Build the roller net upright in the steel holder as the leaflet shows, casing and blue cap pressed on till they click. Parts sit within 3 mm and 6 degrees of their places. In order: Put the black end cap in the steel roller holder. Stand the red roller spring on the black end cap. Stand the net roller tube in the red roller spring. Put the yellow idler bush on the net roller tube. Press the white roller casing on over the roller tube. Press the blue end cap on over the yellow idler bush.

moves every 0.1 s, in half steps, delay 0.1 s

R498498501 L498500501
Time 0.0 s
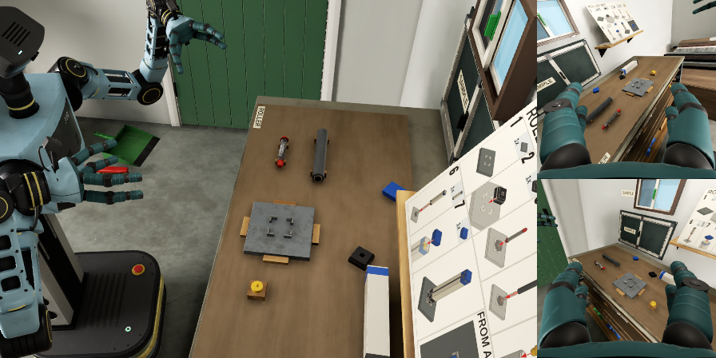C546 R426663414584519551554488417112t519434631i519566631m481566631r481434631e375725366 L450676536554519418416525451112t519566631i519434631m481434631r481566631e394737586

R498494501 L498494501
R498482501e500482500 L498482501e500482500
R496464501e500466500 L498464501e500464500
R496446501e500448500 L496446501e502448499
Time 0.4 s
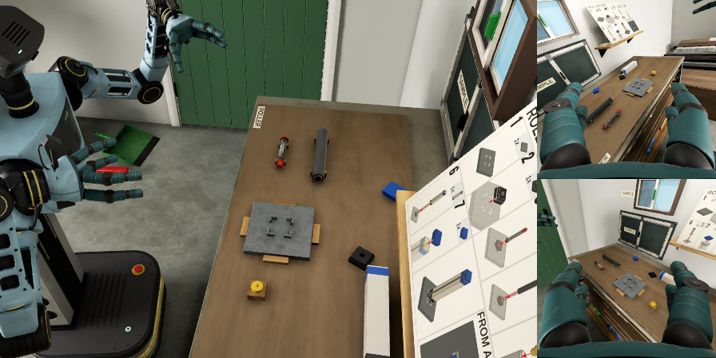C546 R427661414584519551554488417112t519434631i519566631m481566631r481434631e374724366 L450674536554519418416525451112t519566631i519434631m481434631r481566631e394736586

R496434501e498434494 L496434501e504438501
R498436501e498436494 L496436501e504438501
R498442501e499442498 L498440501e503442501
R498448501e501450502 L498448501e500450500
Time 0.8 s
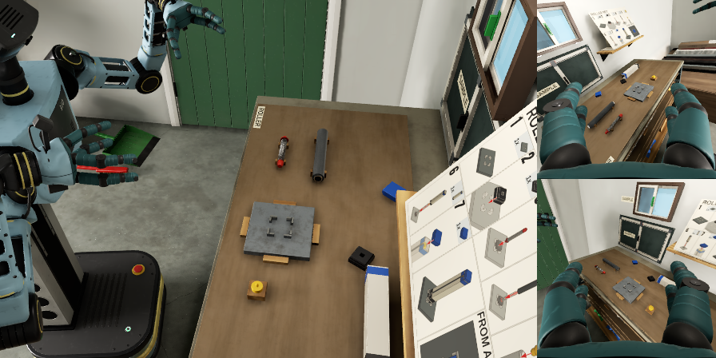C546 R426650414584519551554488417112t519434631i519566631m481566631r481434631e374714365 L450664536554519418416525451112t519566631i519434631m481434631r481566631e395726586

R498450501e501452502 L498450501e500450500
R498454501e501456502 L498454501e497454499
R496464501e502468508 L498464501e492464496
hold
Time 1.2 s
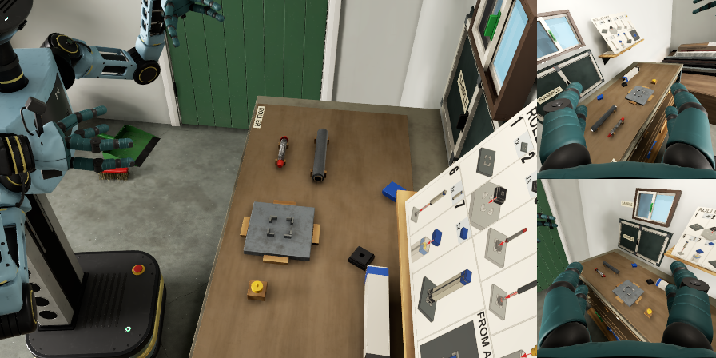C546 R426642414584519551554488417112t519434631i519566631m481566631r481434631e374705365 L450655536554519418416525451112t519566631i519434631m481434631r481566631e395717586

hold
hold
hold
hold
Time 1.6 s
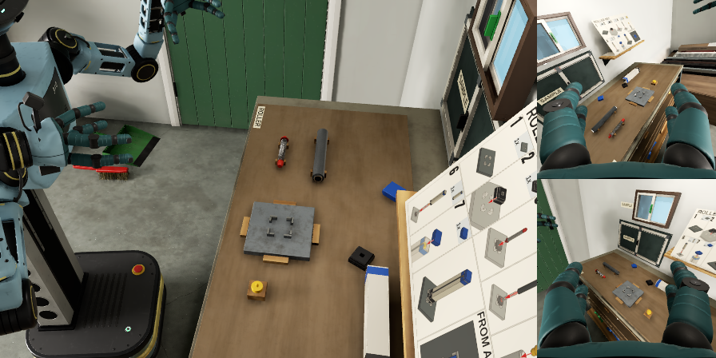C546 R426641414584519551554488417112t519434631i519566631m481566631r481434631e375703366 L450654536554519418416525451112t519566631i519434631m481434631r481566631e394715586

hold
R498498501 L496498501 B501499500
R498498501 B506495501
B515488503
B525479506
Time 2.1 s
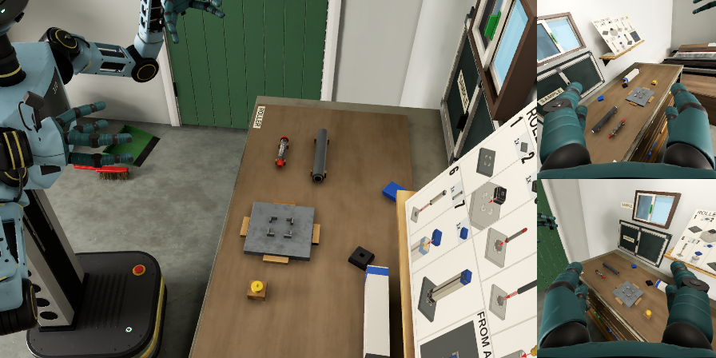C546 R427640414584519551554487417112t519434631i519566631m481566631r481434631e375703365 L450654536554519418417525451112t519566631i519434631m481434631r481566631e395715585

B534472507
B542466509
B547462510
B551459511
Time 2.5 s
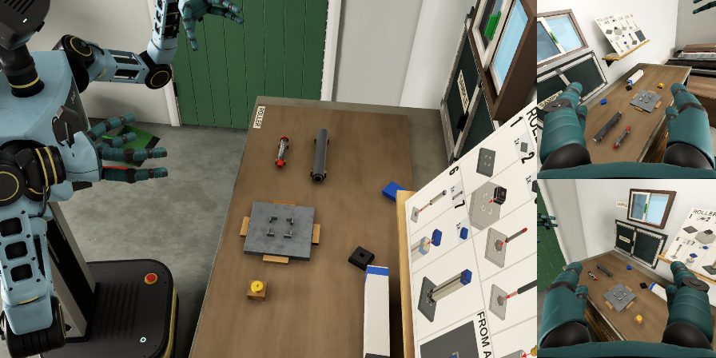C546 R445640404583519553556488418112t519434631i519566631m481566631r481434631e391703356 L465654526556519419418525449112t519566631i519434631m481434631r481566631e406715576

B552458511
B552458511
B550460510
B546463509
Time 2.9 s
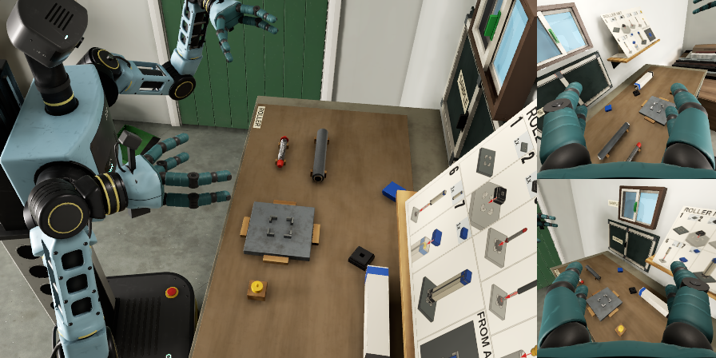C546 R470641390581519556558488420112t519434631i519566631m481566631r481434631e417703341 L487654513558519421419525446112t519566631i519434631m481434631r481566631e425715562

B540468508
B532474507
B523481505
B513489503
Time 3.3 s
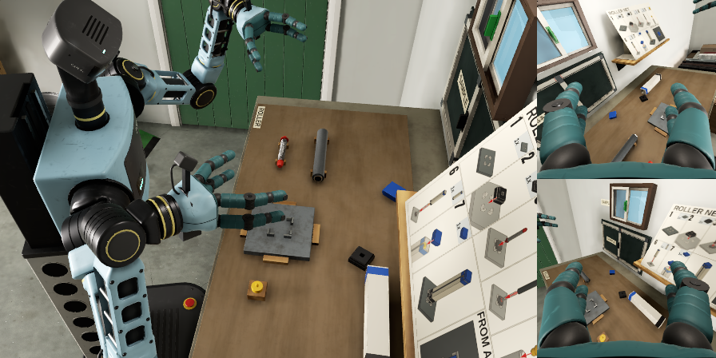C546 R489641381579519558560488421112t519434631i519566631m481566631r481434631e439703330 L502654504560519422420525445112t519566631i519434631m481434631r481566631e441715551

hold
hold
hold
hold
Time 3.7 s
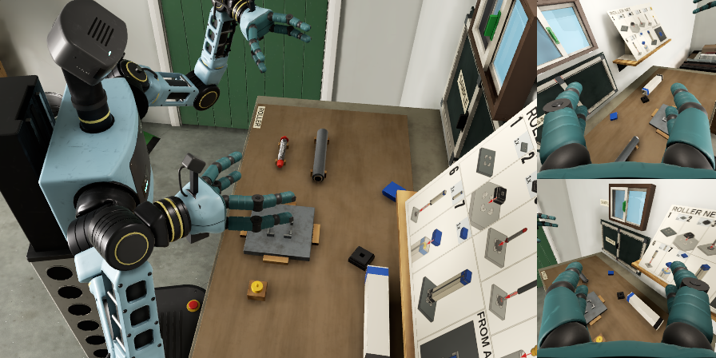C546 R490640380579519558560487421112t519434631i519566631m481566631r481434631e443703328 L503654504560519423421525444112t519566631i519434631m481434631r481566631e444715549

hold
hold
hold
hold
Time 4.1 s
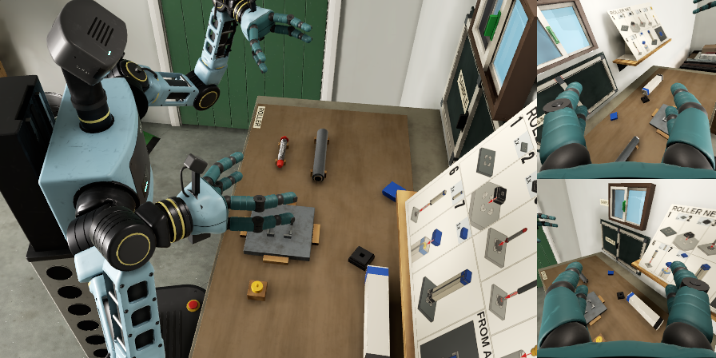C546 R491640380579519558560488421112t519434631i519566631m481566631r481434631e443703328 L504654503560519423421525444112t519566631i519434631m481434631r481566631e444715549

hold
hold
hold
L502510480501498502500t500490500i500510500m500510500r500490500
L506522458502496506500t500488500i500512500m500512500r500488500
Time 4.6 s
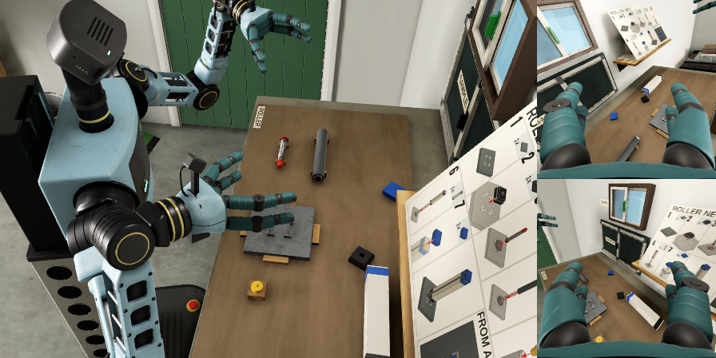C546 R490640380579519558560488421112t519434631i519566631m481566631r481434631e443703328 L504654504560519423421525444112t519566631i519434631m481434631r481566631e444715549

L509530426504494511500t500489500i500512500m500512500r500488500
L510530403502492514500t500489500i500511500m500511500r500489500
L506526391503490516500t500489500i500511500m500511500r500489500e529492478
L503524388503488518500t500489500i500511500m500511500r500489500e538486474
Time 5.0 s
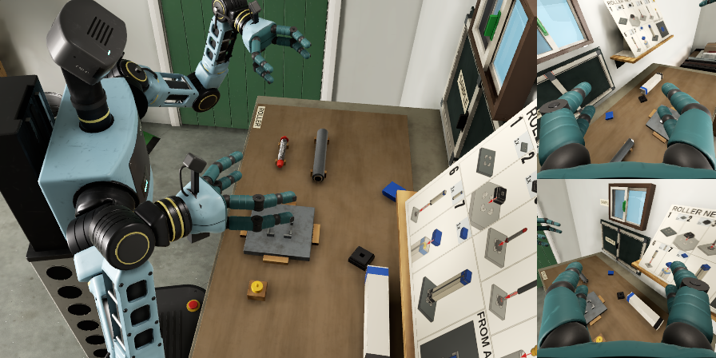C546 R490640380579519558560488421112t519434631i519566631m481566631r481434631e443703328 L506658493562524425421521442089t519552631i519447631m481447631r481553631e445715548

L502522391503488518500t500490500i500511500m500511500r500489500e545480469
L504524392503488518500t500497500i500505500m500505500r500495500e548476464
L506530391503486518500t500484498i500524497m500524497r500476497e550478457
L508538391504486520500t500496500i500506500m500506500r500494500e550480447
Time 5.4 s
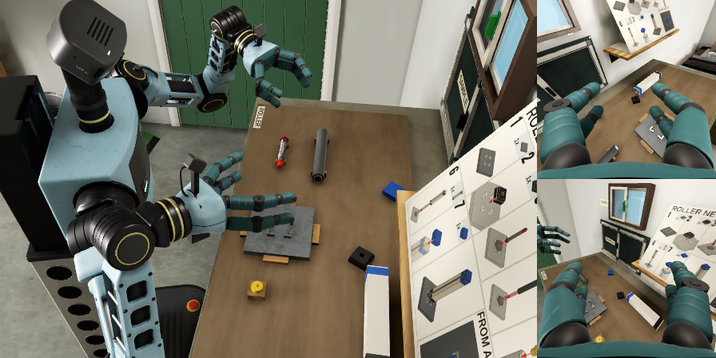C546 R490640380579519558560488421112t519434631i519566631m481566631r481434631e443703328 L507663474564532430424514437066t519540631i519459631m481459631r481541631e452712543

L514548391504484520500t500482496i500526494m500526494r500474494e546486440
L519558392504484520500t500506500i500492500m500492500r500508500e541494435
L526570396504484520500e532500434
L531580403503484518500e524510434
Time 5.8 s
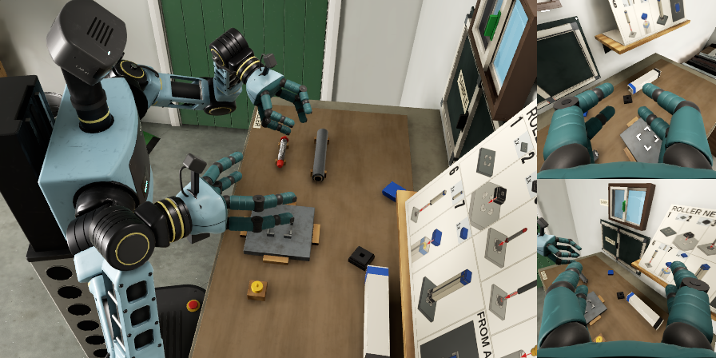C546 R490640380579519558560488421112t519434631i519566631m481566631r481434631e443703328 L510671455566542437429507430035t519528629i519476629m481476629r481524629e460710533

L537592415503484516500e511518442
L543602428504486513500e502526451
L547608442504488511500e492532461
L550614451502492508500e486536469
